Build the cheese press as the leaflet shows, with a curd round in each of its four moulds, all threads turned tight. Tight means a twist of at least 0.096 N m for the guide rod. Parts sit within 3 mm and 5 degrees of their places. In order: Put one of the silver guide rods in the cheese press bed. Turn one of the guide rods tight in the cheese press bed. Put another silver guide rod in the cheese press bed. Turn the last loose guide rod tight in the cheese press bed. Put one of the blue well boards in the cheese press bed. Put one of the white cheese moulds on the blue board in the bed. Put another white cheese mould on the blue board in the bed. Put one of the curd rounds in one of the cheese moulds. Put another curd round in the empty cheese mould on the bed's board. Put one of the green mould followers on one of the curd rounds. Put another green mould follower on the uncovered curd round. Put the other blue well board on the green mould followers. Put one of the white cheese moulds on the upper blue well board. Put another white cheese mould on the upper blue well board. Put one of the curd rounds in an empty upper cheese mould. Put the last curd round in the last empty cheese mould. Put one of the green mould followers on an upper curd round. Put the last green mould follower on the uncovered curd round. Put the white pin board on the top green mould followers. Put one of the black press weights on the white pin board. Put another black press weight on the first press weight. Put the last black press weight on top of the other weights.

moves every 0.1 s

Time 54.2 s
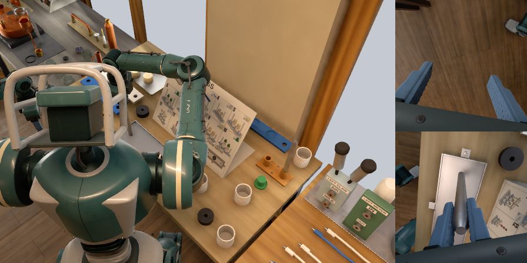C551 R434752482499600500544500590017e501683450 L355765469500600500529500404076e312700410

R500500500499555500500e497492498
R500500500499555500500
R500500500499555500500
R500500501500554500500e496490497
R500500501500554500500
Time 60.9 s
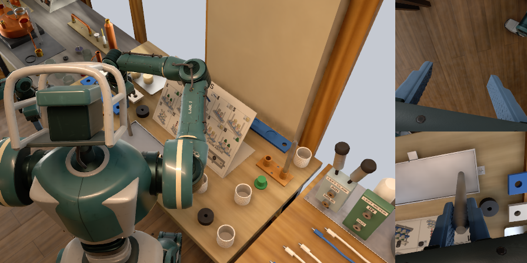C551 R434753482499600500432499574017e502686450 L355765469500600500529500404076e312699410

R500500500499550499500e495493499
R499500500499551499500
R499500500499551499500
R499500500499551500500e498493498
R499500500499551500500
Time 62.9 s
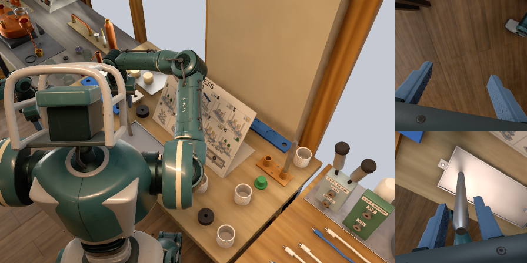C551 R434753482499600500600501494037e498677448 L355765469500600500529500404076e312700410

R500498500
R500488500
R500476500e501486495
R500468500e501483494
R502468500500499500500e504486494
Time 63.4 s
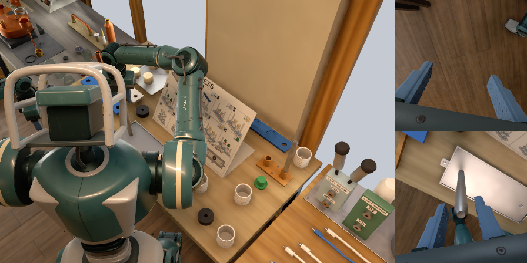C551 R434744482499600501600501495037e499672446 L355765469500600500529500404076e312699410

R511476497499495500500e512488494
R520484493499490500500
R528491489500486500500
R534494487500483500500
R537497486499482500500
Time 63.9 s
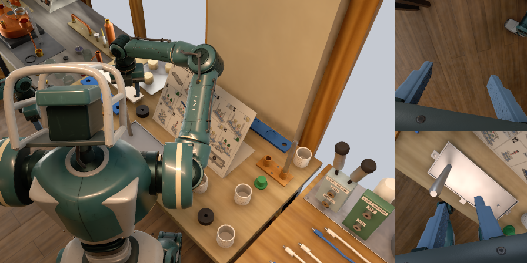C551 R446735478499600500599501515037e512667442 L355765469500600500529500404076e312699410

R537498486499482500500e537499488
R537499486500482500500e536499486
R537500486500482500500e536502485
R537500487499481500500e535505484
R538499487499481500500e534506482
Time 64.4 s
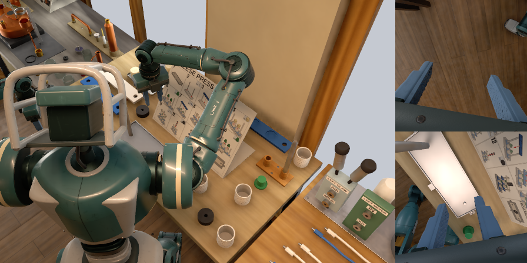C551 R467735470498600500587502548037e532668434 L355765469500600500529500404076e312700410

R537499486499482499500
R537499487500482499500
R537499487500482500500
R537500487499482500500
R537500487499481500500e528510474
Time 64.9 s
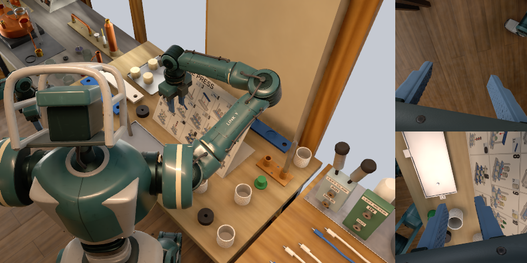C551 R487734463499600499566501575037e551674422 L355765469500600500529500404076e312700409

R537499488500481500500e526510472
R538499488500482500500e525512471
R538500487500482499500
R537500487500481499500
R537500488499481500500
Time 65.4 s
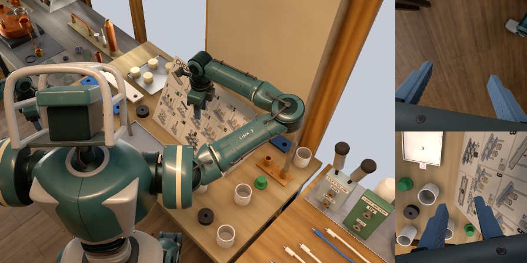C551 R508734456500600500535500594037e564681406 L355765469500600500529500404076e312699410

R537500488499482500500
R538500488500482500500
R538500488500481500500
R537500489500481500500
R537500489500481499500
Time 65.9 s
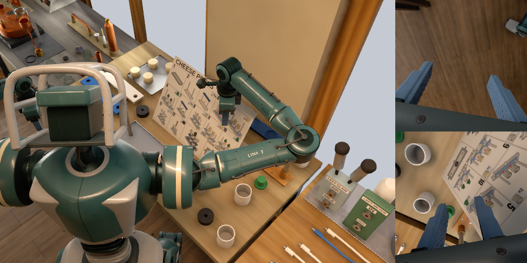C551 R529734449499600499501501600037e572692389 L355765469500600500529500404076e312700409

R538501489500481499500
R538501489500481500500
R538501488500481500500
R538500489500482500500
R538500489500482499500
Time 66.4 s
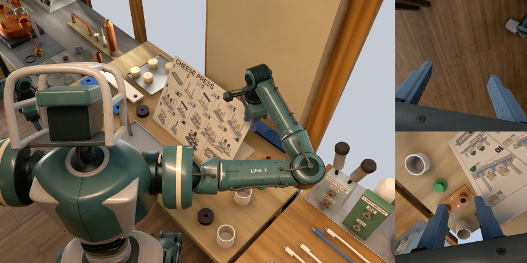C551 R550735443500600500466500594037e574702376 L355765469500600500529500404076e312700410

R538501489499481499500
R537501490500481500500e498514487
R538501490500481500500
R538500490500481500500
R538501489500482500500
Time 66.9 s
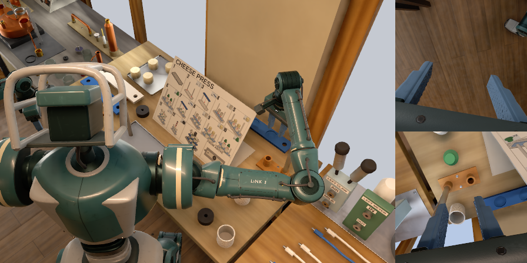C551 R571735437500600500435500576037e573709368 L355765469500600500529500404076e312700410

R537501489500482499500
R531501491500484499500
R524500494500488500500e500496495
R513500497500494500500e500494496
R504500499500498499500
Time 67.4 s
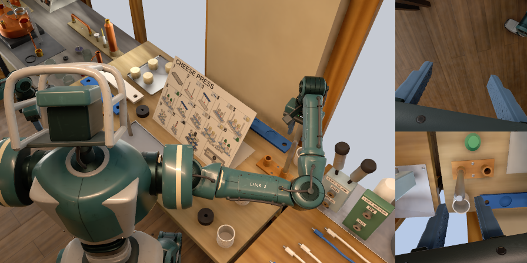C551 R585735433500600500419500558037e573709364 L355765469500600500529500404076e312699410

hold
hold
R500516501
R500532501
R500534500
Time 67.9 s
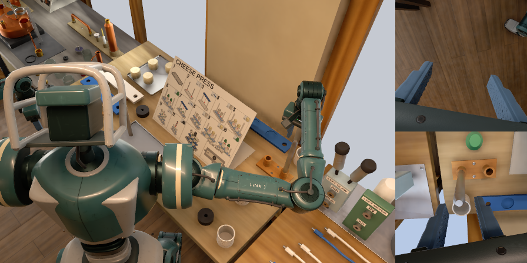C551 R586742433501600500419501558037e573709363 L355765469500600500529500404076e312699410

R500529500
R500522500
R500517500
R500510500
hold
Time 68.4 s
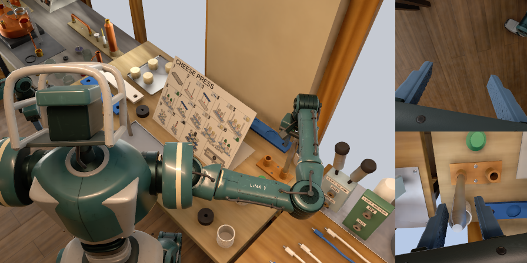C551 R586753433501600500419501558037e572710360 L355765469500600500529500404076e312699410

hold
hold
R500499500500500500463
hold
R500500500
Re500504502
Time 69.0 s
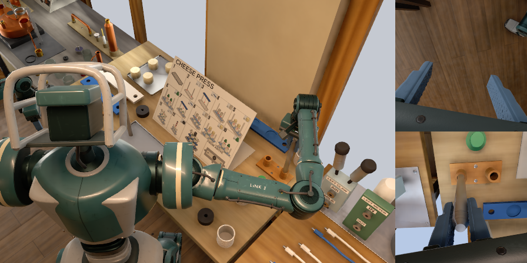C551 R586753433501600500419501558017e572710360 L355765469500600500529500404076e312699410

hold
hold
R500496500
R500488500
R500475500
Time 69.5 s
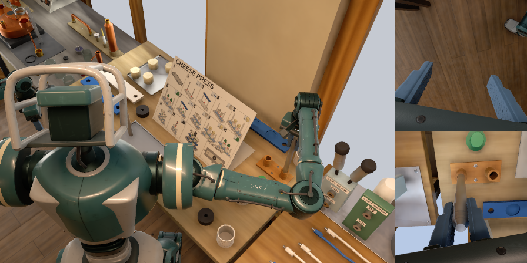C551 R586750433501600500419501558017e572711361 L355765469500600500529500404076e312700410

R500464500
R496463501500499500500
R489472501500498500500
R476483500500496500500
R461491498500494500500
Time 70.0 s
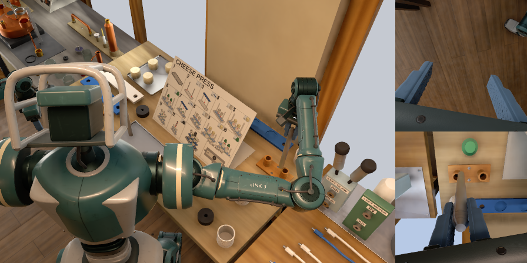C551 R578736433501600500416501555017e573709363 L355765469500600500529500404076e312700410

R450496497500492500500
R445499497500491500500
R444498498500491501500
R444496498500491501500
R444495498500492501500
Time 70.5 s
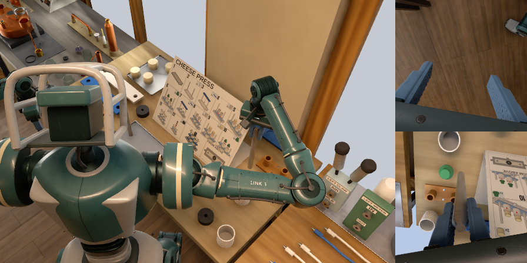C551 R548735432501600500408501540017e573707365 L355765469500600500529500404076e312700410

R444494499500492500500
R444494501500491500500
R444494503500491501500
R444496505500491501500
R444498507500491500500e492471549
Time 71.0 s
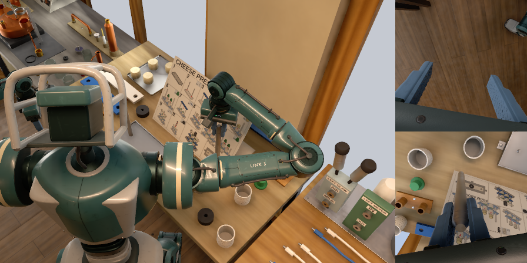C551 R518733433501600500403501524017e573698383 L355765469500600500529500404076e312700410

R444501508499491500500
R445503510500491500500
R445507510500491501500
R445511510500491501500
R447516510500491501500e463486553
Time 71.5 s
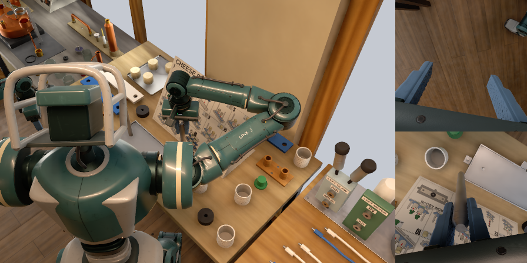C551 R488737438501600500400501507017e561684413 L355765469500600500529500404076e312699410

R449520510500491501500e460490549
R455521509500491500500e461496543
R464519507500493500500e467502533
R476514505500496501500e478503520
R490506502e490502508
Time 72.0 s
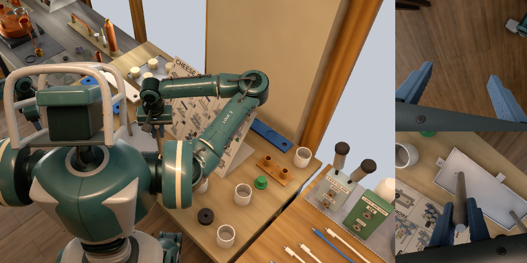C551 R469747442501600500400501495017e543683433 L355766469500600500529500404076e312699410

R498500501e498499501
hold
hold
R501499500
R503500500
R505501500
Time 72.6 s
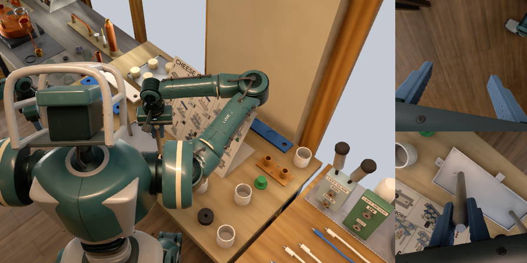C551 R470747442501600500400501495017e544683433 L355765469500600500529500404076e312699410

R505501500
R505501500
R505501500
R505501500
R505501500
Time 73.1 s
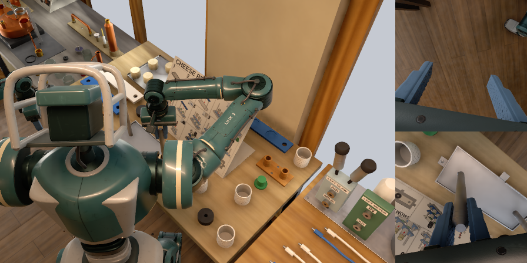C551 R473749442501600500400501495017e546684431 L355765469500600500529500404076e312699410

R503503500
R501504500
R501504500
R501504499
R501505500
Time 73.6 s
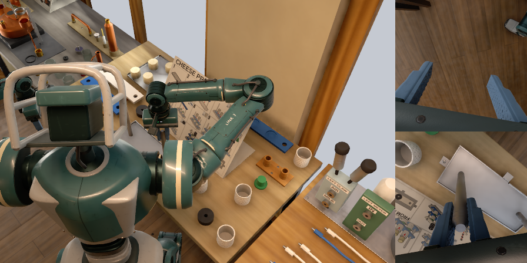C551 R474751442502600500400502495018e547686431 L355765469500600500529500404076e312699410

R499504500
R499499500500500498500
hold
hold
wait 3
R497492500500500499500
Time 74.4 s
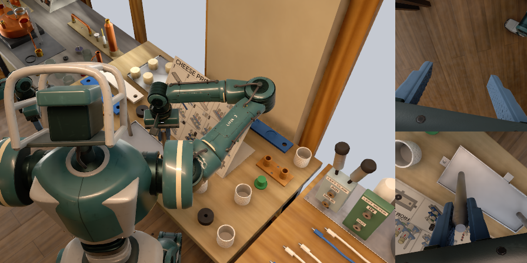C551 R475751442500600500400500495017e548686430 L355765469500600500529500404076e312699410

R494487500
R486484500
R478484500
R480487500
R494497500
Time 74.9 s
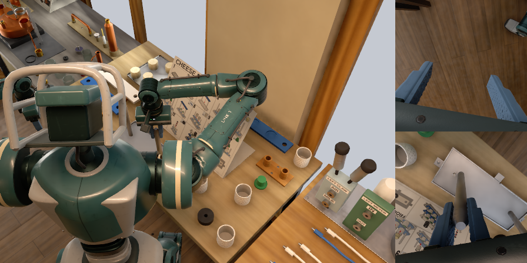C551 R468747441501600500400501495017e542683434 L355766469500600500529500404076e312699409

hold
hold
hold
R502500500
R505500500
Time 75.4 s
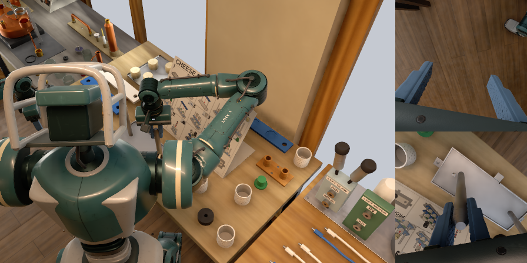C551 R469747442501600500400501495017e543683434 L355766469500600500529500404076e312699410

R506500499
R505500499
R505500499
R505500499
R505500499
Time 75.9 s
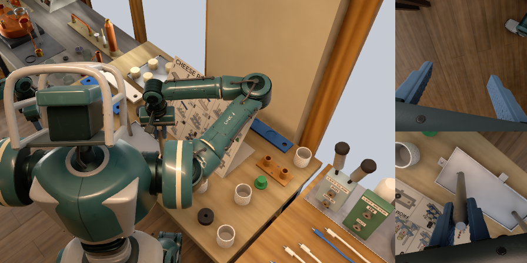C551 R472748441501600500400501495017e546684432 L355765469500600500529500404076e312699410

R505501500
R503503500
R502504500
R502504500
R503505500
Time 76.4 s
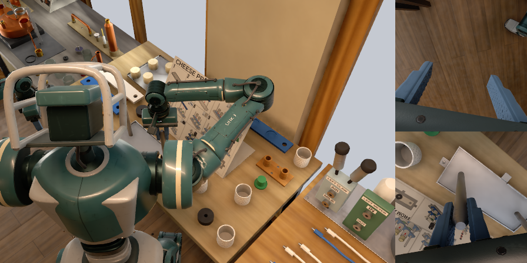C551 R474749441500600500400500495017e547686431 L355765469500600500529500404076e312699410

R501499500
hold
hold
hold
hold
